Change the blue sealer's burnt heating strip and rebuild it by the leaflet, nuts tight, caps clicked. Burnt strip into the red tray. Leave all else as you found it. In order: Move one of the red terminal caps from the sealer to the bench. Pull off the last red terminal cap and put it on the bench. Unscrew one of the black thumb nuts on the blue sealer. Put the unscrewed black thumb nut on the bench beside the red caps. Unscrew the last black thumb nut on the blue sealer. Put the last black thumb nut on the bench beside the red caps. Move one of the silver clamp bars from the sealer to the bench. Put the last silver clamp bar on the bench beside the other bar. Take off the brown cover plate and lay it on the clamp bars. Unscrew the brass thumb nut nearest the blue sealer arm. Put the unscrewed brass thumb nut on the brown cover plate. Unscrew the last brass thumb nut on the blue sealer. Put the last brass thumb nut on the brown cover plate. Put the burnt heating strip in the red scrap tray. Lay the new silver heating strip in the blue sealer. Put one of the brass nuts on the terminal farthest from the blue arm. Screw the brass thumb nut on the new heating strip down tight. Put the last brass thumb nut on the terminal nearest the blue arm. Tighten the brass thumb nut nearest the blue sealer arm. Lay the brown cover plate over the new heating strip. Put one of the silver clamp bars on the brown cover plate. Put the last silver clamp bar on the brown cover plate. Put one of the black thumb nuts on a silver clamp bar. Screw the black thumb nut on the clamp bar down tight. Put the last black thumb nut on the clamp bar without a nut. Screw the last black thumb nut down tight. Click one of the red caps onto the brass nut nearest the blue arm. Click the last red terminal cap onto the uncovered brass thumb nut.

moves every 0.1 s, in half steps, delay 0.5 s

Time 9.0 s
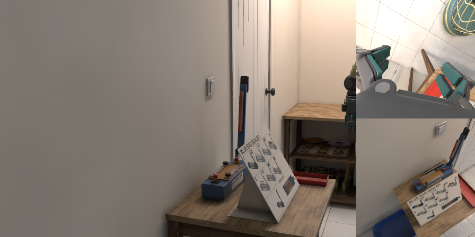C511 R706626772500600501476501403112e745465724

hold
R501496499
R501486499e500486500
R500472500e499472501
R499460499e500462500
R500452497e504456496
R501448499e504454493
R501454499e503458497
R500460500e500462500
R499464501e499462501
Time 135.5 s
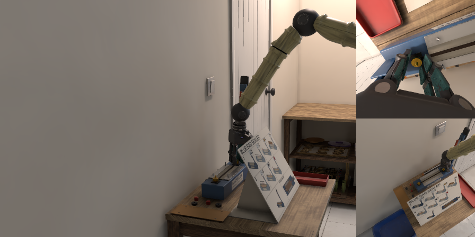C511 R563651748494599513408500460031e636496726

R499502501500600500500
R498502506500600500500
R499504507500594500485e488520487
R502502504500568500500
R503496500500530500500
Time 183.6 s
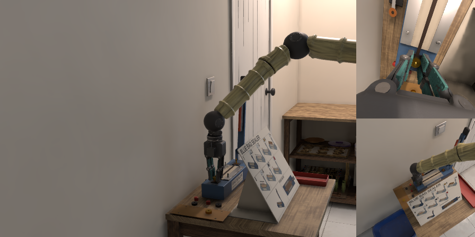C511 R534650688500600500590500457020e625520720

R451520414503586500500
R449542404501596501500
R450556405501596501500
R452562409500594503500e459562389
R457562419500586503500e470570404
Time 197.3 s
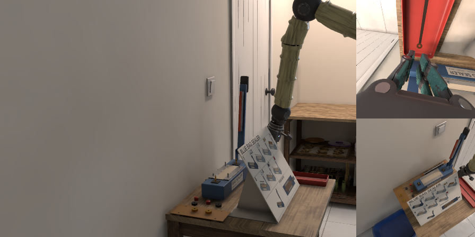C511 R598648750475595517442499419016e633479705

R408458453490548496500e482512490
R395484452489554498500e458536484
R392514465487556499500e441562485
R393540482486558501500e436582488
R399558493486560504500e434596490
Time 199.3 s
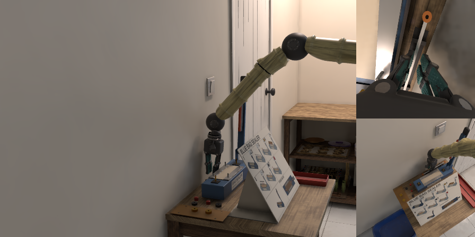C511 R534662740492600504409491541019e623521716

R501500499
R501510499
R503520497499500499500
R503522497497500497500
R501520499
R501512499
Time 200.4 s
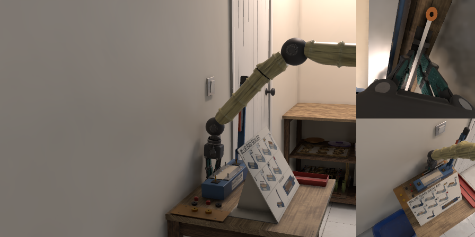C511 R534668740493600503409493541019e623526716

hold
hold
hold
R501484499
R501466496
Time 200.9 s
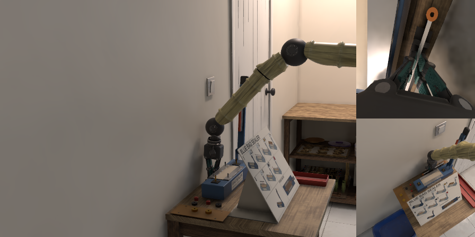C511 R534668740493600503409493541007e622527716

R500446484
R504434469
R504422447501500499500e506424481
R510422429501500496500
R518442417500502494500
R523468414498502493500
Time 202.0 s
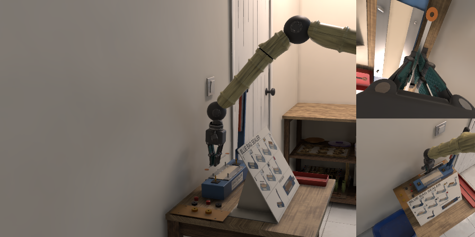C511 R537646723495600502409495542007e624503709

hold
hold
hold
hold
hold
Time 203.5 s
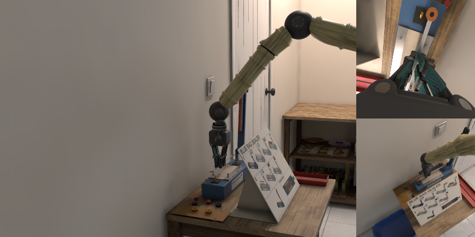C511 R541645712500600500409500542007e623499704

R510502495
R510504495
R508506497
R504508498
R501510499
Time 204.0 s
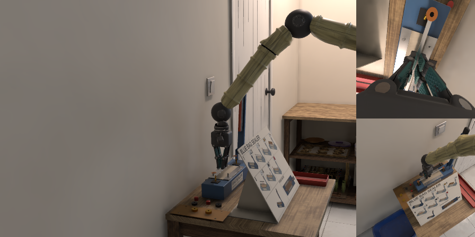C511 R543646710500600500410500543007e623498704

R501510499
R501508499
R500508500
R500510500
R501510499
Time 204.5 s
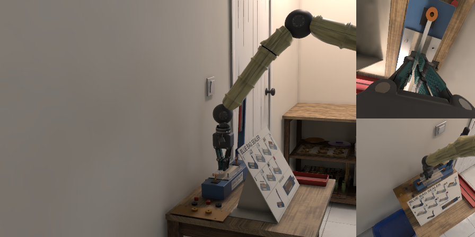C511 R545648710500600500410500543007e623498703

R501508499
R501506499
R501504499
hold
hold
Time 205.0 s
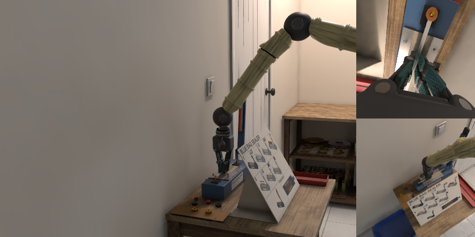C511 R545651710500600500410500543007e622500703

hold
R501498499500500500510
R501498499500500500508
hold
hold
hold
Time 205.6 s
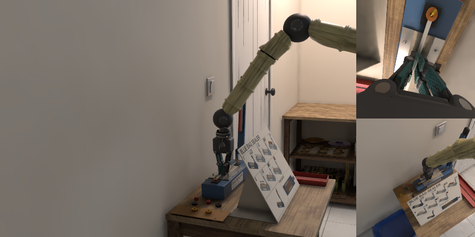C511 R545652710500600500410500543007e622502703

hold
R500484497500496500500
R497468495500488500500
R489454477500468500500
R480452456500446500500e509480502
R465460431500434500500e500494494
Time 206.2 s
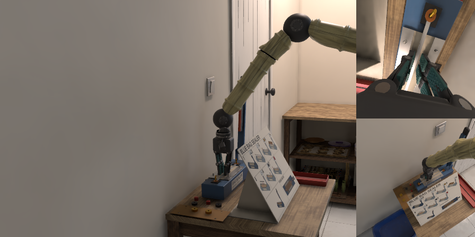C511 R545652710500600500410500543015e622502703

R452476415500430500521e486514480
R446494407500430500500e477530466
R445510406500432500500e472544462
R448522405500434500500e469556459
R452532409500438500500e471562458
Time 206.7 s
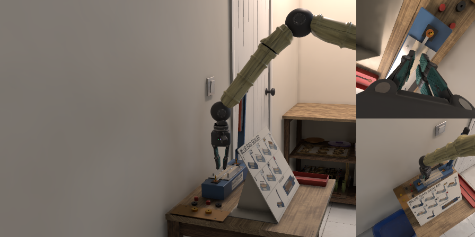C511 R541643703500600500401500513015e624497703

R455542412499440501500
R456548411499440501500
R459552413499442501500
R461550417499446501500
R468542431499454501500
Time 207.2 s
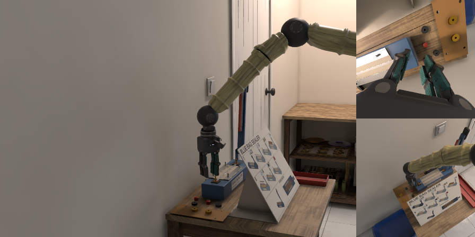C511 R526644677501600500414501450036e617506694

R474534448500464503500
R482524463500474503500
R490514475499486501500
R496504489499494501500
hold
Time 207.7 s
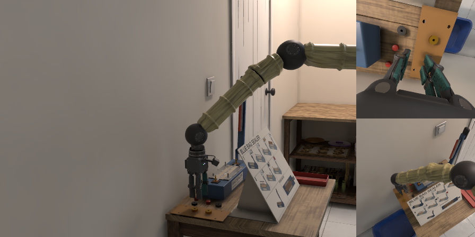C511 R515658654501600500453501412036e610527679

hold
hold
hold
R500510500
R499520501
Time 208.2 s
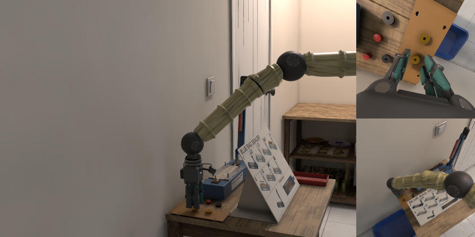C511 R511663646501600500469500405036e608537671

R499526501
R500522500
R501512499
hold
R501498499
R500498500501500501480
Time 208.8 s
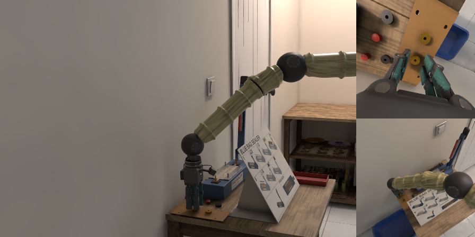C511 R511665646500600500469500405036e608539671

hold
R501498499500500500500
R501498499
hold
hold
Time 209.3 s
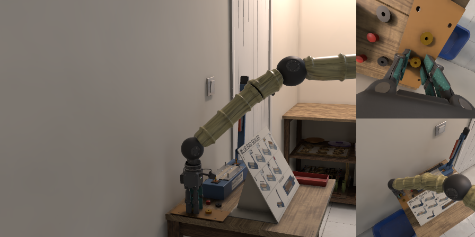C511 R511668646500600500469500405036e608542670

R501486499500498500500
R503470503500490500500
R512460519500468500500e507460541
R526460539500442500500e511452566
R536454562499420499500e519444587
R546446575500408497500e527438599
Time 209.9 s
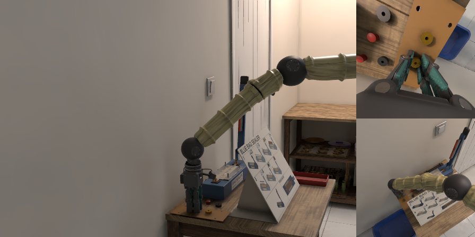C511 R511668647500600500469500405020e608542670

R550446576500404497500e535446606
R550448576500400497500
R547456576500402497500
R544462574500406497500
R538472563499424499500e537490579
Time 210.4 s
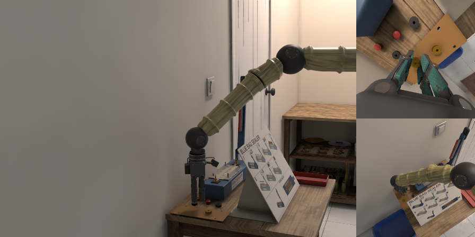C511 R516658655499600500511500401020e610530684

R530482548500442500500e532498563
R520490531501462499500
R511494518501478499500
R505496507500488500500
hold
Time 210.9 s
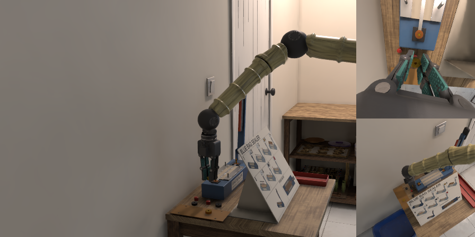C511 R529645676500600500586500449020e621518711

hold
hold
hold
hold
hold
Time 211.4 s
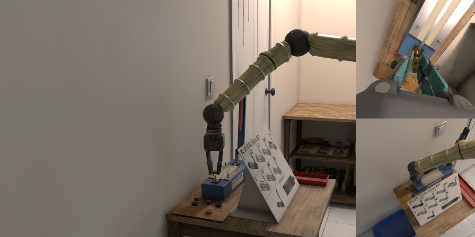C511 R534642684500600500598500481020e627517721

R501498501
R502500504
R502502507
R503504508
R503504508
R502504507
R502506504
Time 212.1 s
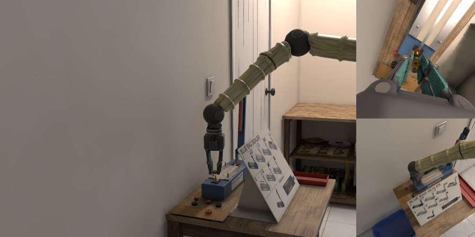C511 R534642685500600500598500481020e627517722

R501508501
R501508501
R503508500
R501510499
R501498499
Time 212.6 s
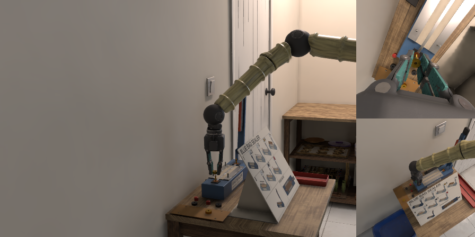C511 R534644687500600500598500481020e627518723

hold
hold
hold
hold
hold
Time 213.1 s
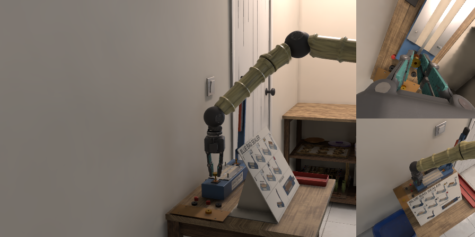C511 R534646688500600500598500481020e627519722

R500500497
hold
R501500496
R503500497
R503500500
R501500501
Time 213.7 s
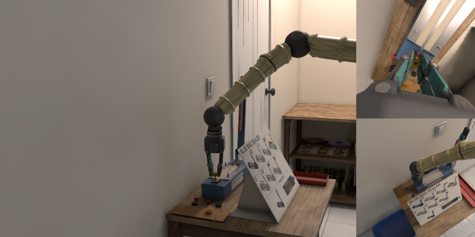C511 R534646688500600500598500481020e627519722

hold
R499498501
R497498500
R497498497
R498498496
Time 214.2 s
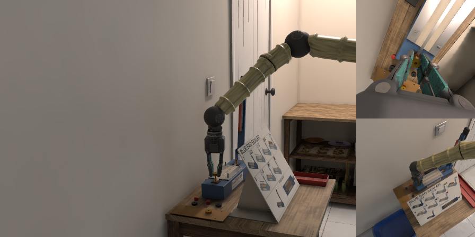C511 R534646688500600500598500481020e627519722

R500498494
hold
R501498499
hold
hold
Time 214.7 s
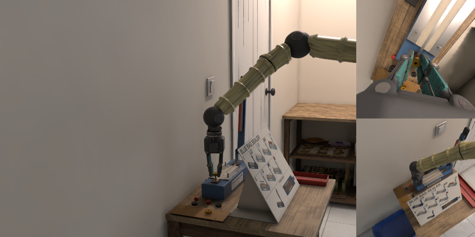C511 R534646688500600500598500481020e627519722

R500500497
R500504497
R500508497
R499510499
R500508500
R501508499
R501508499
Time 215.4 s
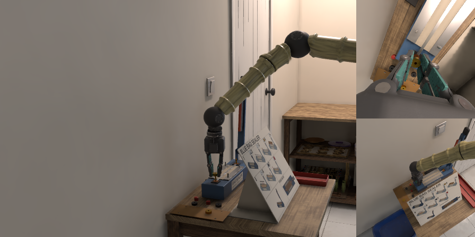C511 R534646688500600500598500481020e627519722

R500508497
R500508497
R501506499
R501506499
hold
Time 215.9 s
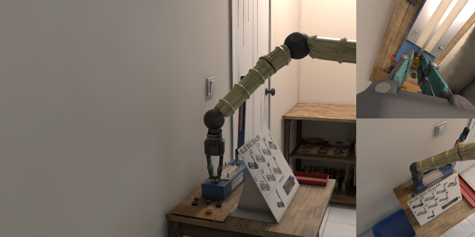C511 R534649688500600500598500481020e626520721

R501498499
hold
hold
R500498497
hold
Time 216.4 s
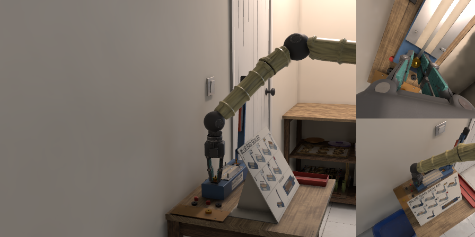C511 R534651688500600500598500481020e626521721

hold
R500500497500546500500
R500500497500590500500
R500500497503606500500e488482474
R500500497503606500500
R500500497500606500500
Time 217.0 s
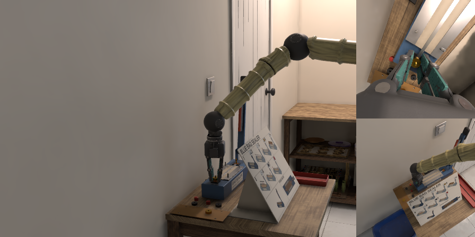C511 R534651688500600500598500481020e626521721

R500500497500606500500
R500500497501604501500e488480468
R500500497501604501500
R500500497501604501500
R500500497500606500500e489478461
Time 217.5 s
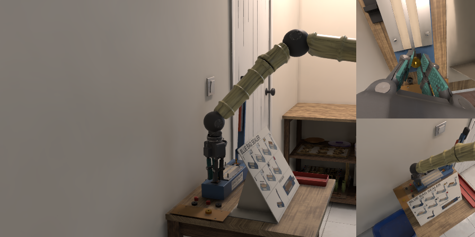C511 R534651688500600500551500414020e624517716

R500500497500606500500
R500500497503604500500e487482454
R498500496503604500500
R498498496500604500500
R498498496500606500500
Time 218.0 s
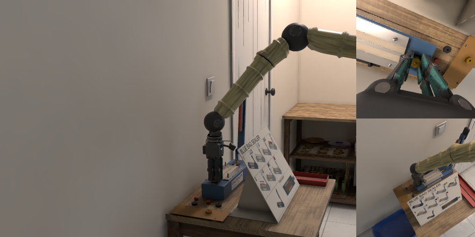C511 R534651688500600500454500411020e620511706

R498498496501604501500e487488448
R498498496501604501500
R498498496500606500500
R498498496501606501500
R498498496503596500511e491498450
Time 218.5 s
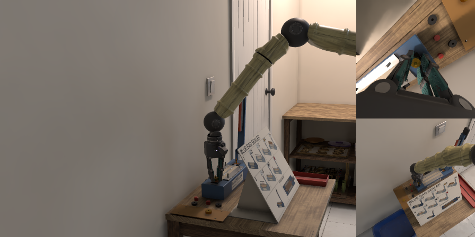C511 R534651688500600500400500492020e617506694

R498498496500556500500
R500498497500506500500
R501500501500454500500
R500500500500416500500
R501500501500402500500
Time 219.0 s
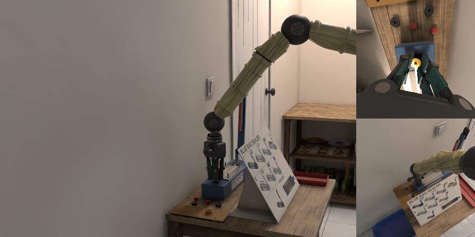C511 R534651688500600500440500580020e614503680

R501498499500400500500e510506552
R503498500500398500500
R503498500500398500500
R501498499499398499500
R501498499499398499500e512518553
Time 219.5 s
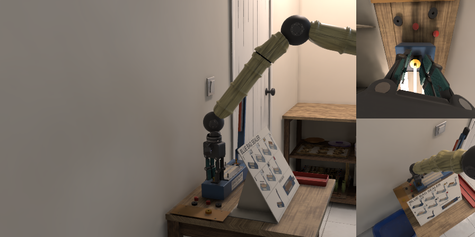C511 R534651687500600500420500560031e614504681

R501500501499400501500
R501500501499400501500
R501500499499400499500e511524545
R500500497499398499500
R500500500500400500500
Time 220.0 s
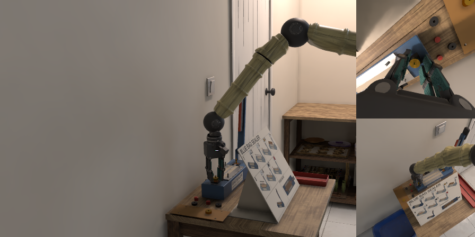C511 R534651687500600501406501466031e617506694

R501498499500398500500e512520535
R503498497500398500500
R503498500500400500500
R500498500499400499500e512524532
R500500500499398499500
